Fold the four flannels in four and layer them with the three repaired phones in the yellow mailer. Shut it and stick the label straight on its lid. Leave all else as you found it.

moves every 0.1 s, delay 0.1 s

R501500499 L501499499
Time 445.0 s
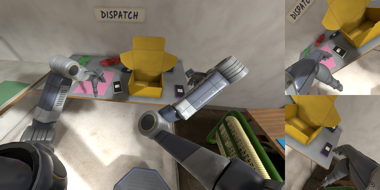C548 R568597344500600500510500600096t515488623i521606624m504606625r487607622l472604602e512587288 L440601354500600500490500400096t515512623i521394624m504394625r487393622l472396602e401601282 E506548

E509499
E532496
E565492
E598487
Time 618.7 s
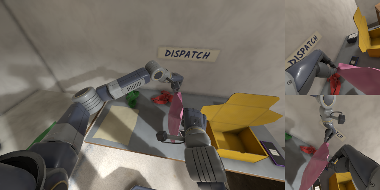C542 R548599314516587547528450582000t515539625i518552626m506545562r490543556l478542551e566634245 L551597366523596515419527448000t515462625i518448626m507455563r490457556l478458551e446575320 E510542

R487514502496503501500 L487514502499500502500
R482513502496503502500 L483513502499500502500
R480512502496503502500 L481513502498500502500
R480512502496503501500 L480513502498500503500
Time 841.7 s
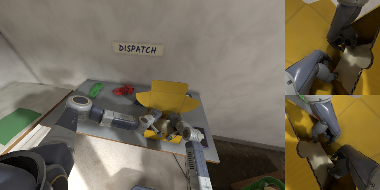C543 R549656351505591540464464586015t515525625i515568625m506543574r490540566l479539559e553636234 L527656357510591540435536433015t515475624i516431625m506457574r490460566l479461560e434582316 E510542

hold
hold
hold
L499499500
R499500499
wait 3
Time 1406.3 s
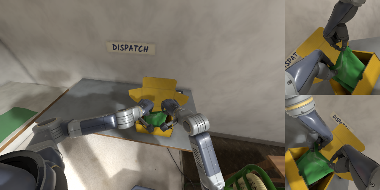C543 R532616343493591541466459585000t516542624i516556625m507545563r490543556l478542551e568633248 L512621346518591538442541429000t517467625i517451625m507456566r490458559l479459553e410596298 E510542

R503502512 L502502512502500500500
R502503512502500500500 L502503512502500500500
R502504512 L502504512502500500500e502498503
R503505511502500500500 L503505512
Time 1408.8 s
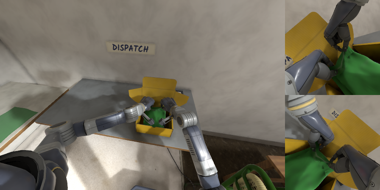C543 R535631362495587548466453581000t516542624i516556625m507545563r490543556l478542551e569632250 L516635367519587545443547433000t517467625i517451625m507456566r490458559l479459553e417602298 E510542

R500504501 L501504500
R500505501 L500504501
R500505501 L500505501
R500506501499500500500 L500505500499500500500
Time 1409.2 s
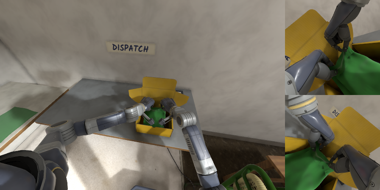C543 R536634363495588547466454582000t516542624i516556625m507545563r490543556l478542551e569632250 L516637367519588544443546432000t517467625i517451625m507456566r490458559l479459553e417602299 E510542

R500507500 L501505500
R501507500499500500500 L500505500499500501500
R501506500 L500504499
R500506500499500500500 L500504499499500500500
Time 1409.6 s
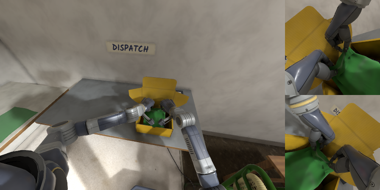C543 R536637364495589546466455583000t516542624i516556625m507545563r490543556l478542551e569632250 L516639368518589543443545431000t517467625i517451625m507456566r490458559l479459553e418602299 E510542

R500507498497500500500 L500504499497500501500
R500506498495500500500 L500504499495501502500
R500505497494500501500 L500504499494501502500
R500506496494500501500 L500504498494500501500
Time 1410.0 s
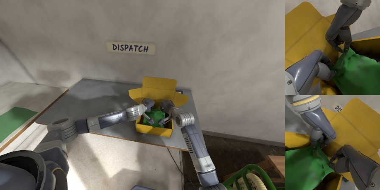C543 R536640363495592540466461585000t516542624i516556625m507545563r490543556l478542551e569632252 L516642367517592537441539429000t517467625i517451625m507456566r490458559l479459553e418599302 E510542

R499506495494499500500 L500503496495500501500
R499505495494499500500 L500503496495500502500
R499504495494500500500 L500503496494501502500
R500504495494500501500 L500503496494501502500
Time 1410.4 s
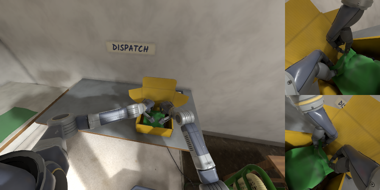C543 R535643361494595531465469588000t516542624i516556625m507545563r490543556l478542551e570631254 L516644366515595528440531426000t517467625i517451625m507456566r490458559l479459553e419595305 E510542

R500504494494499501500 L499502496494500502500
R499503493494499501500 L499501495494500501500e502486508
R499502493494500501500 L499501495494501501500
R499502493493500501500 L499501495494501501500
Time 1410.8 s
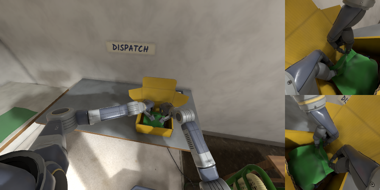C543 R535644359492597523465476590000t516542624i516556625m507545563r490543556l478542551e570630255 L515645364513597521439524424000t517467625i517451625m507456566r490458559l479459553e419591307 E510542

R499502493493499500500 L499501494494501501500
R499503493494499500500 L499502494494500502500
R499503492494500501500 L499503494493500502500
R499503493494500501500 L499503494493501502500
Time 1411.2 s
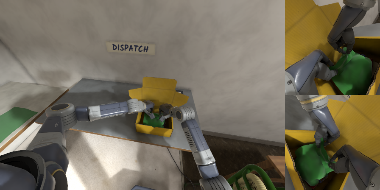C543 R534646356492599514465484592000t516542624i516556625m507545563r490543556l478542551e571629257 L515646362511599511438516423000t517467625i517451625m507456566r490458559l479459553e419586309 E510542

R499503493494499501500 L500502494494501502500
R499503492493499501500 L499502494494501501500
R499503493493499500500 L499504495494501501500e503492504
R499503495494499500500 L499504496494501502500
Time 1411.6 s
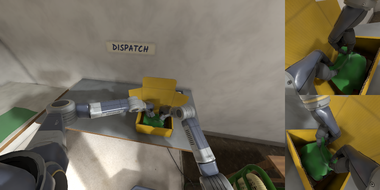C543 R534648352490600502464495593000t516542624i516557625m507545563r490543556l478542551e571628259 L514648359509600500437506423000t517467625i517451625m507456566r490458559l479459553e421582311 E510542

R500504497496499501500 L500503497495500501500
R500505498497500501500 L501504498497500500500
R500504499498500500500 L501504499498500500500
R500503500499500500500 L500503500
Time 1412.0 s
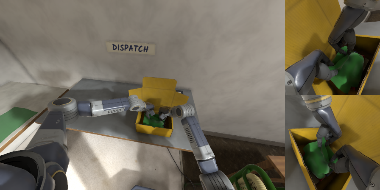C543 R533650351490599497463499593000t516542624i516556625m507545563r490543556l478542551e571628260 L515650358508600495437501423000t517467625i517451625m507456566r490458559l479459553e422581312 E510542

R500503501 L500503500
R501502501 L500502500
Re504498503
R501500499499500500500
